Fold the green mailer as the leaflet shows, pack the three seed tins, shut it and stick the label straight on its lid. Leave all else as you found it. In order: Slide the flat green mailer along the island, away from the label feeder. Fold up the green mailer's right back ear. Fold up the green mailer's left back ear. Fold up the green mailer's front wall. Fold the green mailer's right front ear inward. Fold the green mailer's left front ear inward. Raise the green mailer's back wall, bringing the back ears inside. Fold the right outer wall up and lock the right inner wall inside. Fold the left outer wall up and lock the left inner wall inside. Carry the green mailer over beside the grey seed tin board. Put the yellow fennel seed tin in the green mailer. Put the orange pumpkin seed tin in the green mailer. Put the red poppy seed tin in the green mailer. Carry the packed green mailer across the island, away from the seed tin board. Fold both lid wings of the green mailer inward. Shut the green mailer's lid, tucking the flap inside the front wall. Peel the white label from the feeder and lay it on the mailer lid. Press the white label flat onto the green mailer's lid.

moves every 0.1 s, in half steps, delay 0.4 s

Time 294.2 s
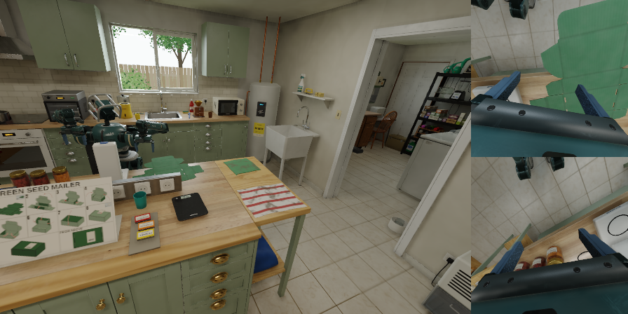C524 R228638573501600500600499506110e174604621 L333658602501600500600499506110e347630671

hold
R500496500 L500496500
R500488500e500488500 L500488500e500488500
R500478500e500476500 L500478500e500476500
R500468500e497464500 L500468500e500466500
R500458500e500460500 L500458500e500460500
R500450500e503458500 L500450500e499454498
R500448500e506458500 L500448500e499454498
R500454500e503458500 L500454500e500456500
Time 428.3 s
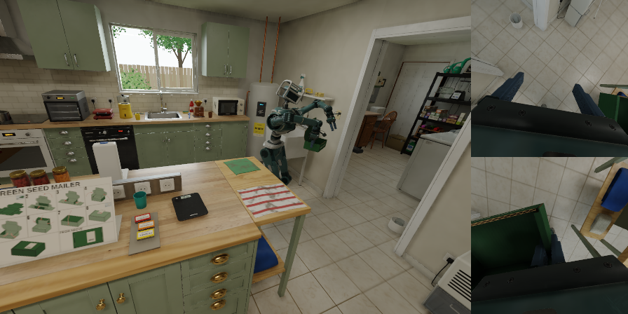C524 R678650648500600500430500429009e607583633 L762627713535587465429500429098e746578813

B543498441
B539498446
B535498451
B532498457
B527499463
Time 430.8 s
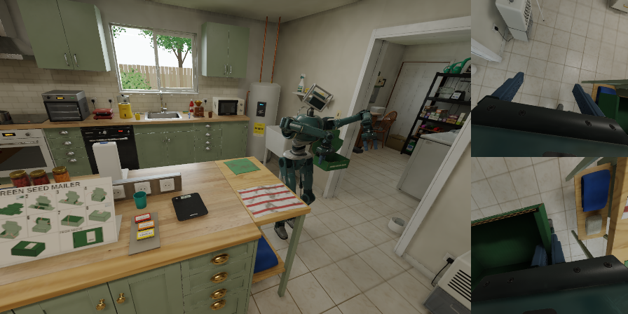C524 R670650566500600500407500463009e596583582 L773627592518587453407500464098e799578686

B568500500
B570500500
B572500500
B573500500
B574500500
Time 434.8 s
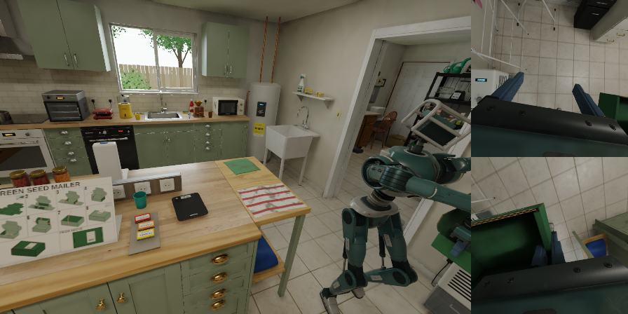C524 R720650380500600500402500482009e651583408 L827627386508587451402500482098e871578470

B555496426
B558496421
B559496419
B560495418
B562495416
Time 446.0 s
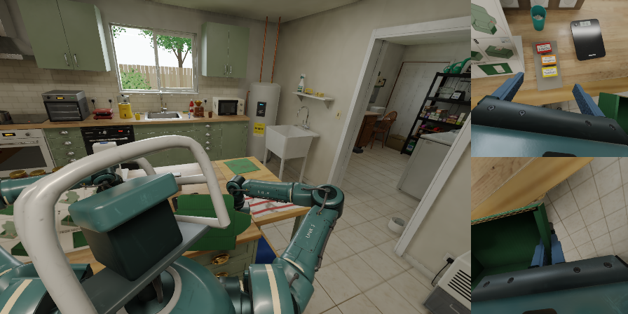C524 R507650403500600500600500506009e571583367 L400627410498587550600500505098e346578331

B548503489
B542503491
B528503494
hold
hold
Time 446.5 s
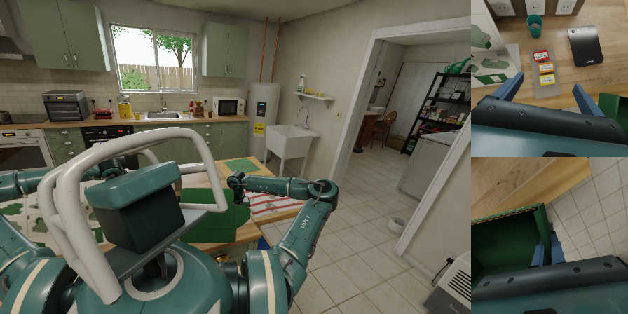C524 R507650417500600500600500504009e571583381 L401627427499587550600500503098e345578353

hold
hold
hold
hold
hold
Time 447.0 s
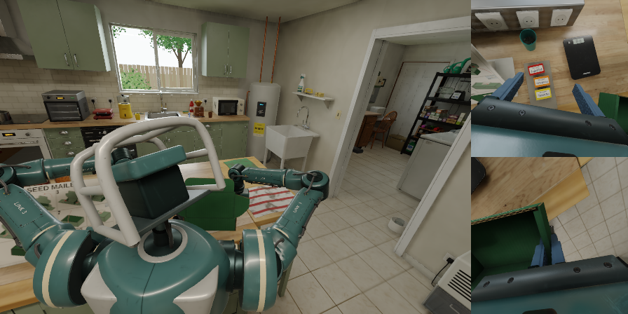C524 R507650426500600500600500502009e571583387 L402627437500587550600500501098e344578361

hold
hold
R469512519500490500500
R438524535500478500500
R418534543500472500500
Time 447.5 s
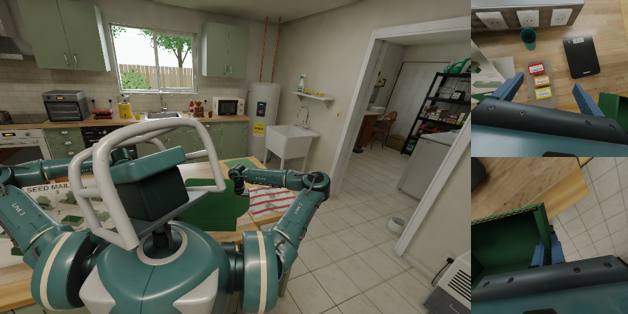C524 R508650425500600500600500502009e571583387 L402627437500587550600500501098e344578361

R420538544500474503500
R429544539500474503500
R438554535501474502500
R458566522501478502500
R479570510501486502500
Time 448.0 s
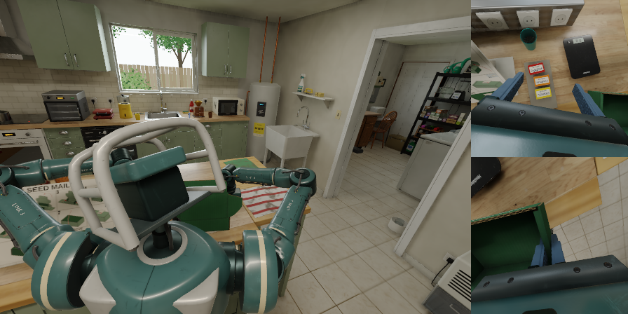C524 R492656434501600499598499520009e556586398 L402627437500587550600500501098e344578361

R494562502501492502500e488528510
R500548500e488516508
R500540500e494518505
R500536500
R502530499
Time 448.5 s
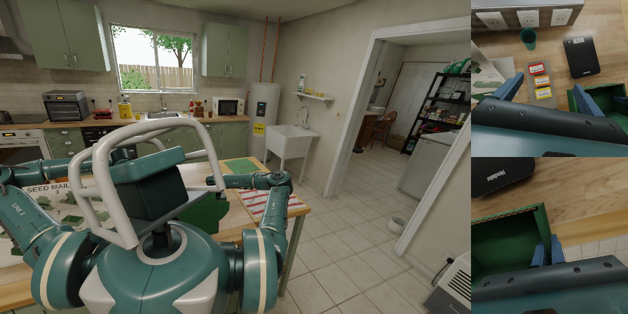C524 R483673439500600500593500536009e546596405 L402627437500587550600500501098e344578361

R502520499500500500521
R500510500
hold
hold
R500494500
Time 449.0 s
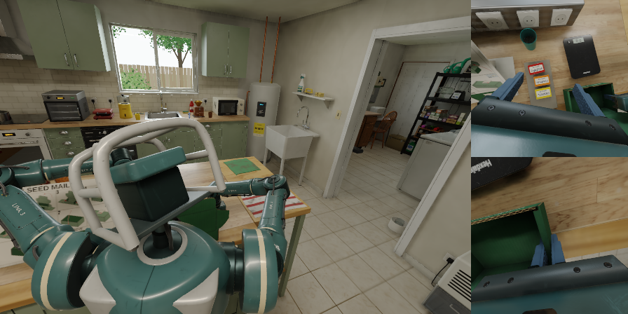C524 R483682439500600500593500536009e544600406 L402627437500587550600500501098e344578361

R500470500
R500442500
R504416502
R514404501 L500508497497498500500
R547418502497500503500 L499552490485490497500
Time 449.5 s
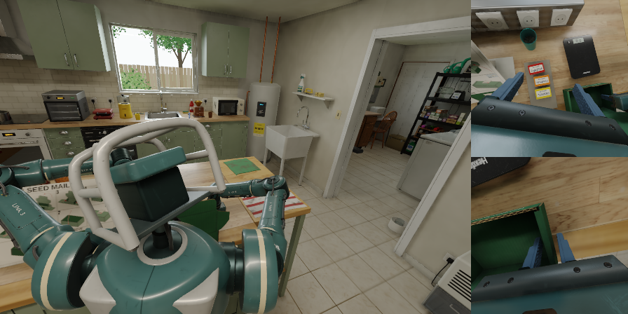C524 R483680439500600500593500536030e545599406 L402627437500587550600500501098e344578361

R581444502495500507500 L499602480472480495500e503530534
R602474506493502511500 L501630476466476494500
R603492504493502514500 L501632473466476494500
R600500504494500515500e579516451 L502626472468476493500e511544543
R593502502494500515500e566514452 L505614472467476492500e511550543
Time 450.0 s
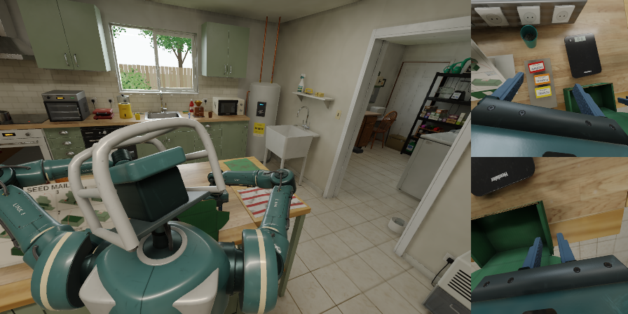C524 R492659439498600499593502536030e555590400 L401638435498592540600498509098e345581365

R584502503493500514500 L506594476465476493500e518538543
R569504502495500512500 L506570482468478493500
R541502502496500508500 L504536489481486496500
R514500501 L502510496
R500498500
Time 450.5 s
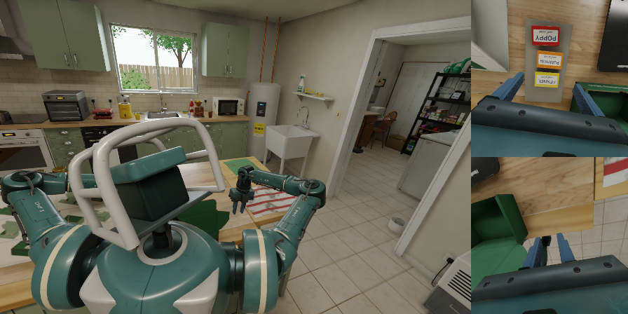C524 R516658440485599495592516535030e575594387 L402668428498599512595498530098e348592377

hold
L500500500
hold
L500512497500500500497
L505532490
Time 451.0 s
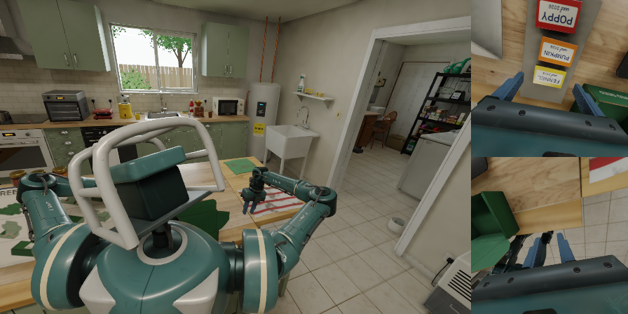C524 R524659441480598492591521535030e578596385 L403675427500600500592500538098e350594379

L507544489
L505544493
L502538499e501526507
L500534500e498530504
L498524501500500500465
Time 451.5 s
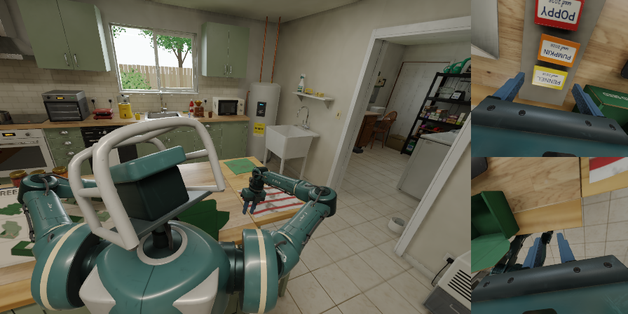C524 R524659441481598492591521535030e578596385 L404680425500600500593500538095e350596380

L500510500
hold
hold
hold
hold
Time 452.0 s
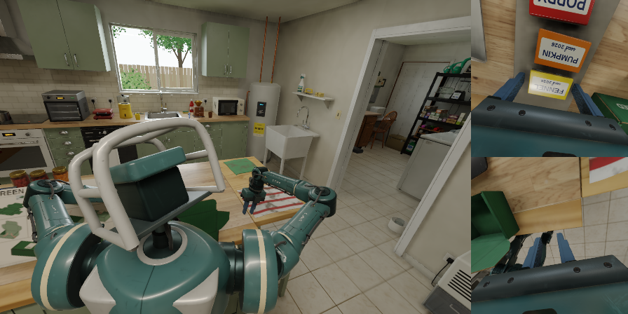C524 R524659441481598492591521535030e578596385 L404688425500600500593500538085e350601382

L500472500500502500500
L503420500500508500500
L520390496500530500500
L549392490500562500500
L584424491499582498500e541460533
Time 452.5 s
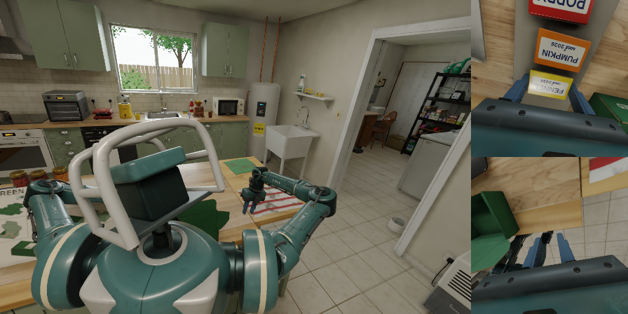C524 R524659441481598492591521535030e578596385 L404683425500600500593500537074e350601381

L615468497499588498500
L634498507500590497500
L638510517499588496500
L631510525499588496500
L621510529500588497500
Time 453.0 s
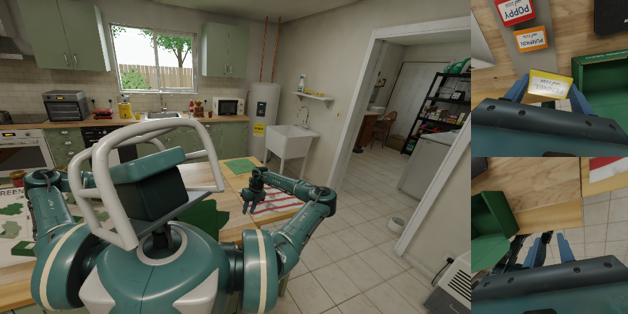C524 R524658441481598492591521535030e578596385 L421664423500600500598500482074e357591386

L614510529499582498500e607518546
L604510527499566498500e602516534
L589508524500544497500
L573508522502520499500
L550506515502504499500
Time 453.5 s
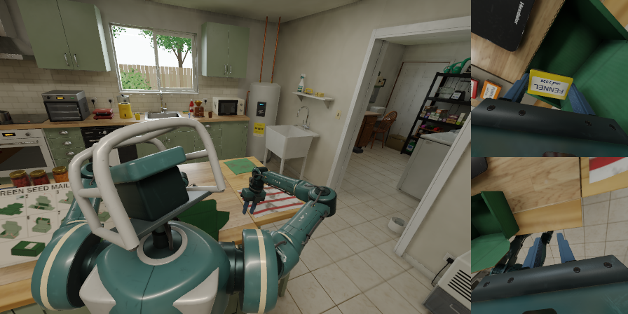C524 R524658441481598492591521535030e578596385 L455666429501600497554497416074e386595404

L523502509
hold
hold
hold
L500500500
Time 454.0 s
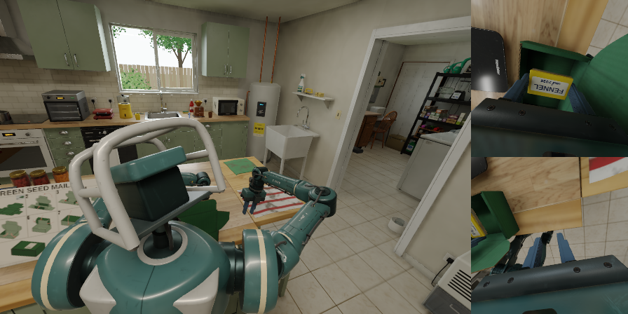C524 R524659441481598492591521535030e578596385 L472668434501600497536497407074e403598407

L500506500
L502534499
L503566500
L503580500
L500574500
L500554500
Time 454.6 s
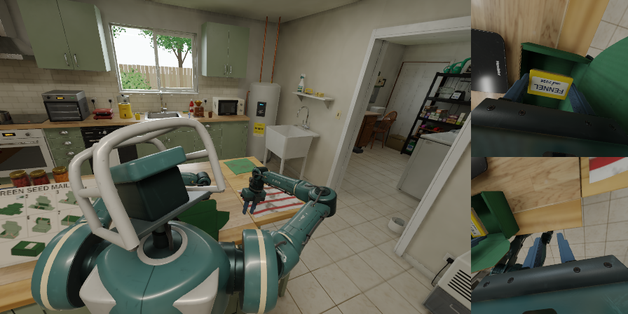C524 R524658441481598492591521535030e578596385 L472669434501600497537497407074e403600407

L500538500
L500522500
L500512500500500500511
L498504501
hold
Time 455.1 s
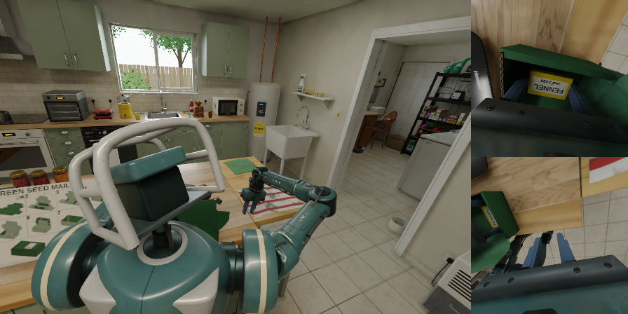C524 R524659441481598492591521535030e578596385 L472687434501600497537496407074e405609408

hold
L500496500
L500462500
L497422500
L484398500
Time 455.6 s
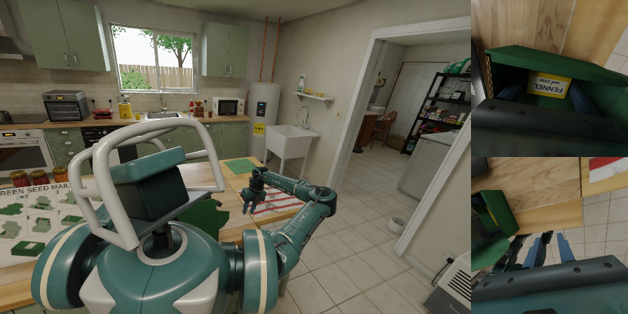C524 R524659441481598492591521535030e578596385 L472689434501600497536497407085e405610408

L465394496
L426422484e424446481
L389454471500506500513
L370478464500532500500
L365490465500564500500
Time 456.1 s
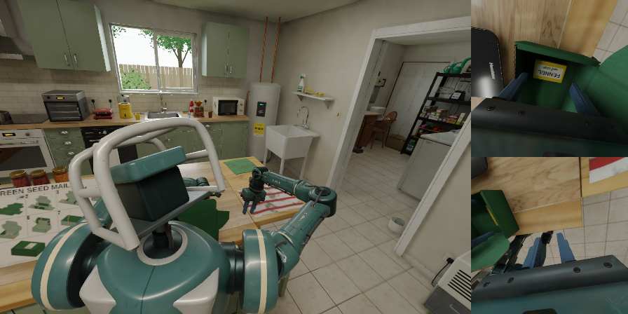C524 R524659441481598492591521535030e578596385 L469669433501600497537497407085e399599407

L368500471500582500500
L368508481501588502500e396512436
L374518499501590502500e413516437
L385528519500590500500e435522448
L400538537500590500500
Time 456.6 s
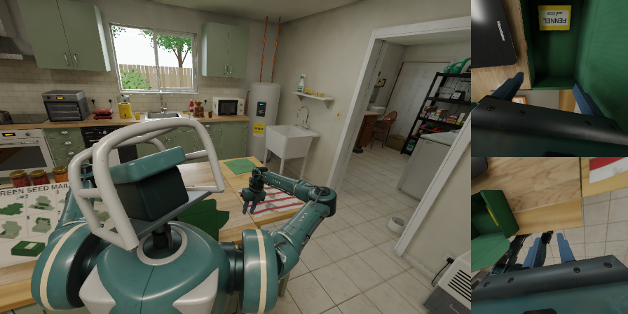C524 R524659441481598492591521535030e578596385 L436662425501600498498498400098e368595395

L418542549502588499500
L432542550502582499500
L447534542501570502500
L469520526501542502500
hold
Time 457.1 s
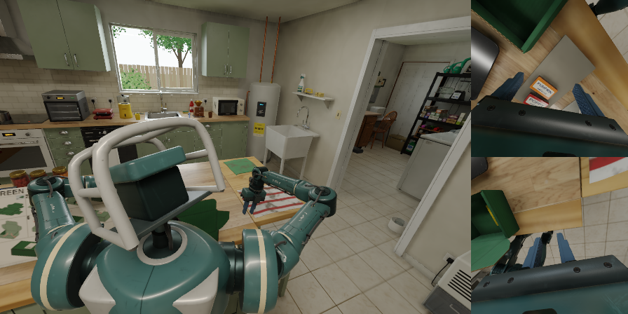C524 R524659441481598492591521535030e578596385 L405671433501600499420500440098e351601382

hold
hold
hold
hold
hold
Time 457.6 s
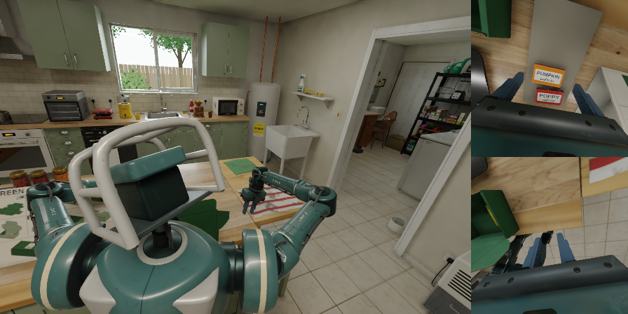C524 R524659441481598492591521535030e578596385 L400675437500600500407500462098e350604382

L500498500
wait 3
L500522506500502500496
L498544510
L498548507500500500500
L498540504
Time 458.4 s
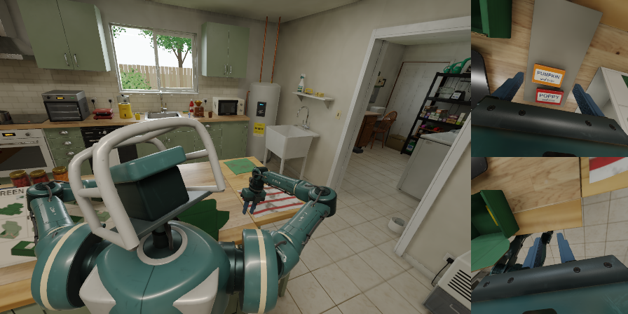C524 R524659441481598492591521535030e578596385 L400675437500600500407500462096e350604382

L500534500e504508505
L500530500500500500466e504506505
L501518502e503504503
L500506500
hold
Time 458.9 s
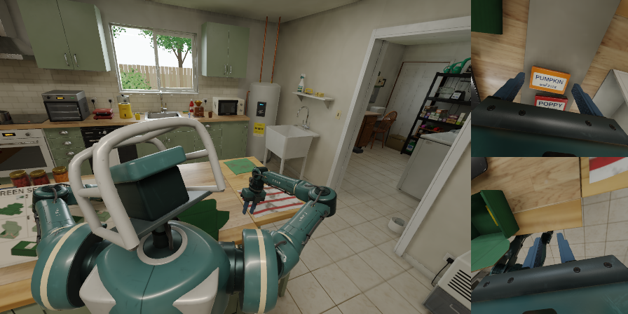C524 R524658441481598492591521535030e578596385 L399686439500600500407500463090e352608384

L500490500500498500500
L502440499500488500500
L510392494500472500500
L541388471500444500500
L573412446498418501500e511454504
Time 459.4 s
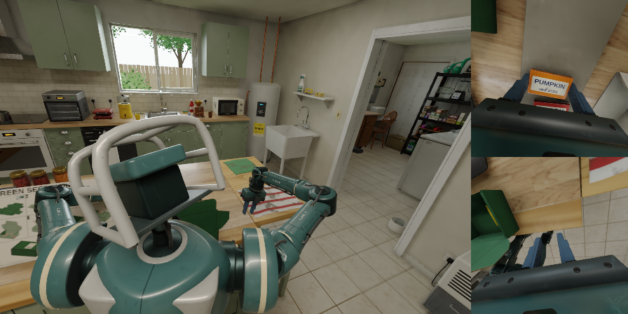C524 R524659441481598492591521535030e578595385 L399685439500600499408500461074e352609385

L599452437497408503500e529462522
L613486441497408503500e546476539
L625504462497406500500e573484559
L635510486497402500500
L631514507497404500500
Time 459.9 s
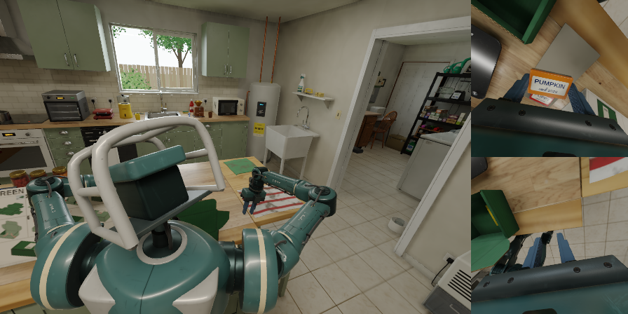C524 R524659441481598492591521535030e578596385 L413664429499600499442499419074e354598385

L622514517499410498500
L606512520499436498500
L586510519500470500500
L557506515
L524502506
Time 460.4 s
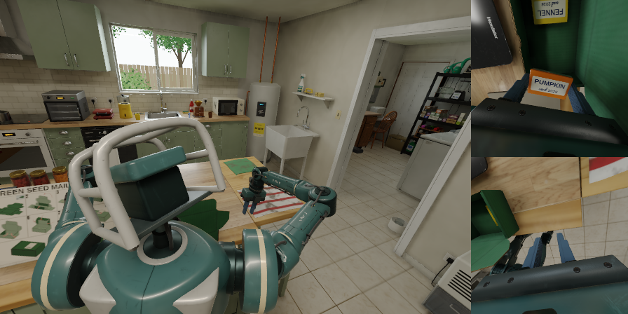C524 R524659441481598492591521535030e578596385 L447666426500600496524496403074e378596401

hold
hold
hold
hold
hold
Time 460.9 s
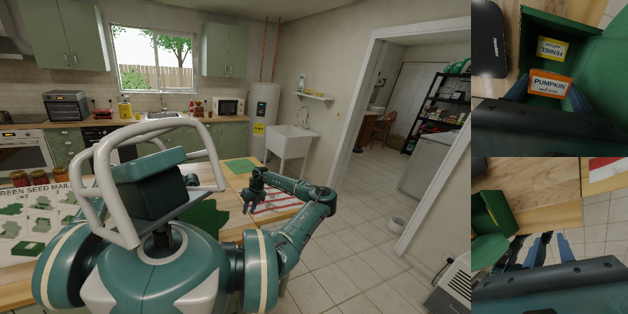C524 R524658441481598492591521535030e578596385 L460668428501600496537496407074e390597405

L498500501
hold
L498500501
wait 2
L498534501
L500568503
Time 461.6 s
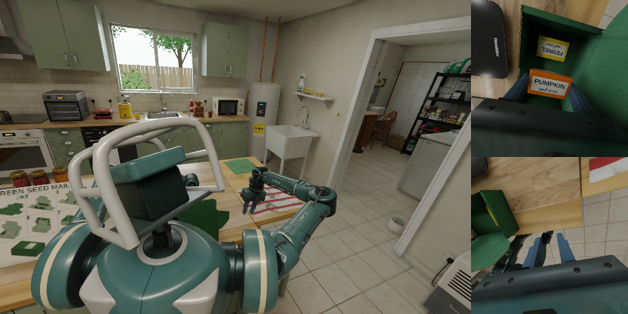C524 R524659441481598492591521535030e578596385 L460668429501600496537496407074e390597405

L500580503e511534507
L500572500
L499554498
L499538498
L501522502
L500512500500498500511
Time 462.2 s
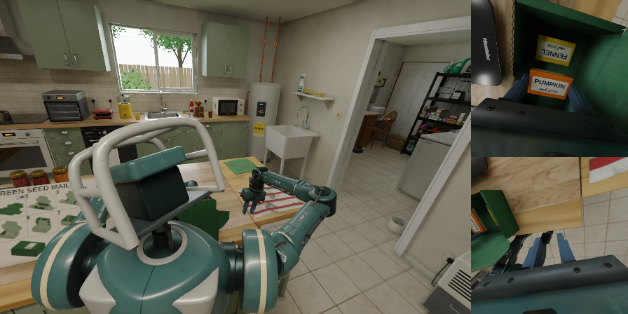C524 R524659441481598492591521535030e578596385 L459681429501600496537496407074e392604406

L500504500
hold
hold
L500496500
L500462500
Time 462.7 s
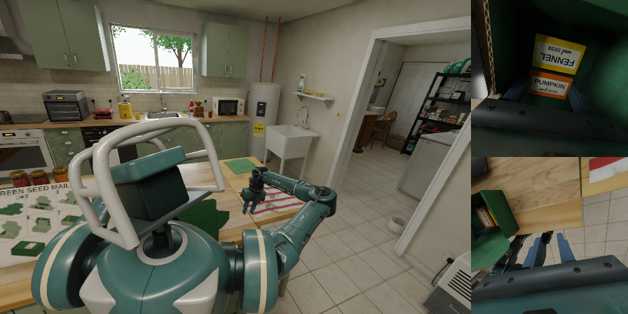C524 R524658441481598492591521535030e578596385 L460689429501600496538496407084e392608407

L498422501
L486394502
L465392498
L425420485
L389454474500506500513
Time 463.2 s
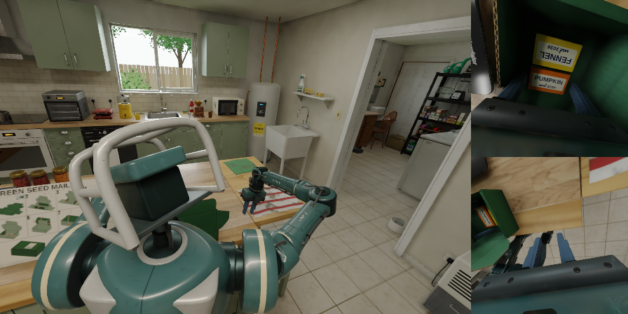C524 R524659441481598492591521535030e578596385 L459680429501600497538496407085e391603406

L369480475500532500500e383488439
L364496484500562500500e391502433
L366512509500578500500e406518435
L372524535501584502500e433524449
L386530557501584502500
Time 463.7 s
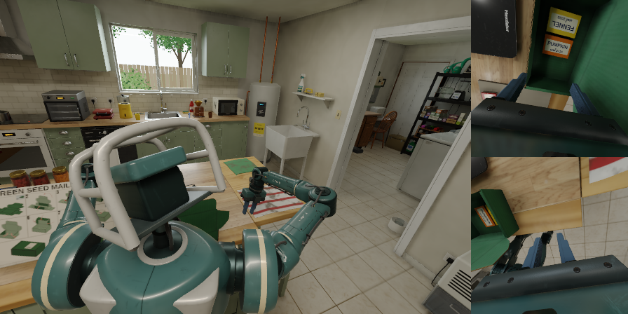C524 R524658441481598492591521535030e578596385 L433662425501600497522497403098e369594396

L401534568500586500500
L415534572502586499500
L426532570502584499500
L438528563503578500500
L450524553503568500500
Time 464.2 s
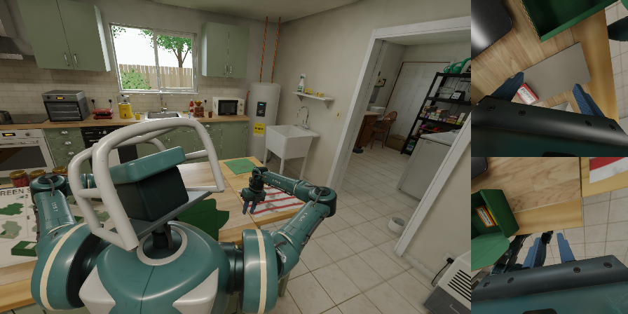C524 R524659441481598492591521535030e578596385 L405668436500600498455498411098e353600384

L469514531503542500500
hold
hold
L503500500500500500500
hold
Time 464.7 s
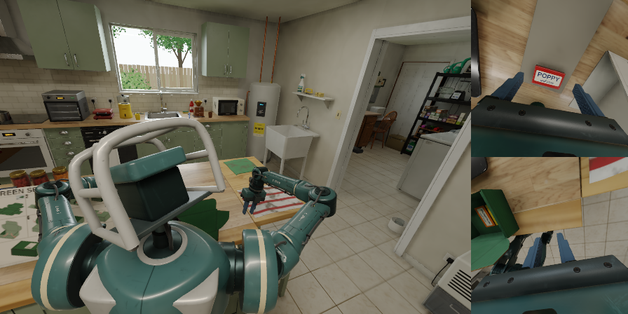C524 R524659441481598492591521535030e578596385 L390674450500600500411500455098e354605386

L500500500
L500502500500500500496
L498520504
L496542508e509512511
L498548507e511512509
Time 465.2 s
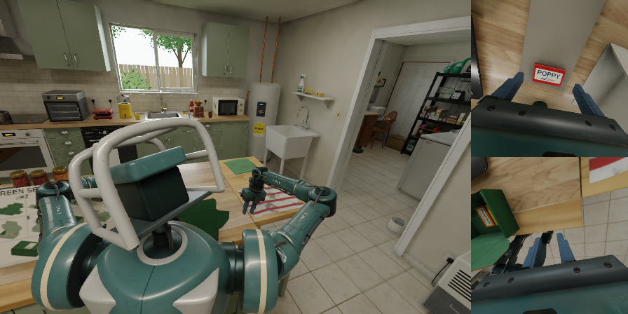C524 R524659441481598492591521535030e578596385 L390674450500600500411500455098e354605386

L501540504
L500534500
L500526500500500500466
L499518498500500500500
hold
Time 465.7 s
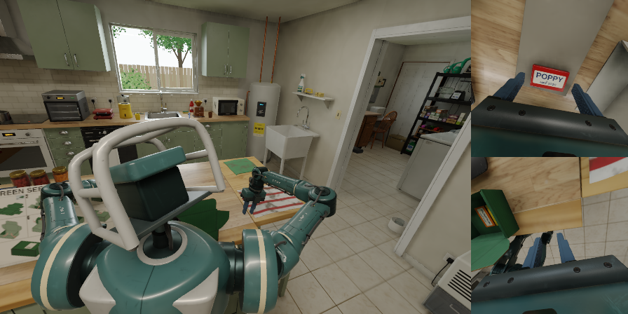C524 R524659441481598492591521535030e578597385 L389684452500600499411500455094e355609387

hold
hold
hold
L500490500500498500500
L504440499500488500500
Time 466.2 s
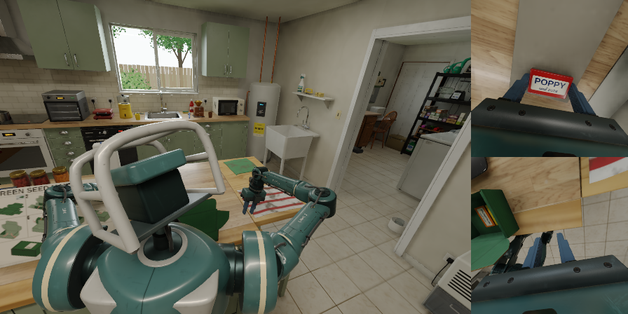C524 R524659441481598492591521535030e578597385 L389687452500600500411500455074e356610388

L514392491500474500500
L540390464498448501500
L569416433498426501500
L589454419497416503500
L597482413496414501500e505476503
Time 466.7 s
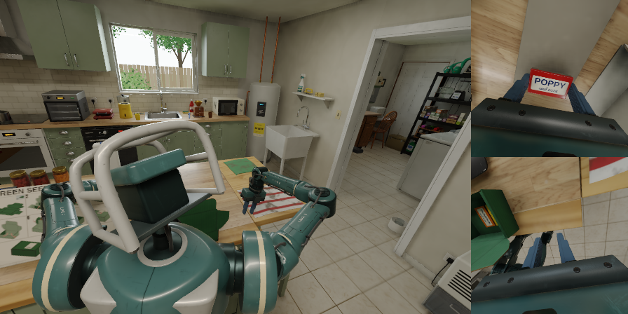C524 R524659441481598492591521535030e578597385 L391675451500600500415500447074e354605386

L606500415497412500500e520480517
L617506427497410500500e538482533
L621512445497410500500e557488546
L619514473497414500500e575492554
L610516494497432500500e582496554
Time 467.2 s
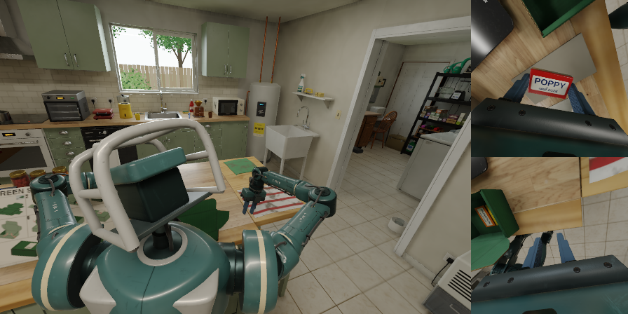C524 R524658441481598492591521535030e578596385 L413663431499600499474499403074e355597385

L593514505499466498500
L563512507
L531506505502498499500
hold
hold
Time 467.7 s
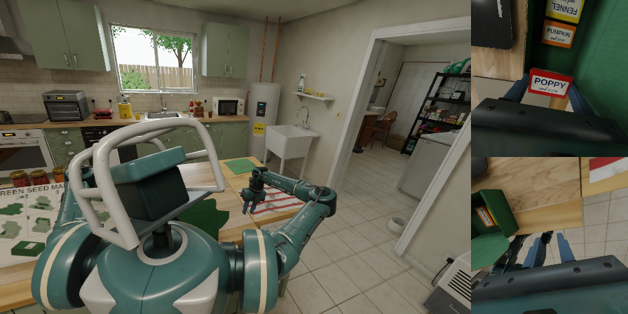C524 R524658441481598492591521535030e578596385 L443667423501600496537496407074e374595399

hold
L497534500
L496566501
L496578501
L498572501
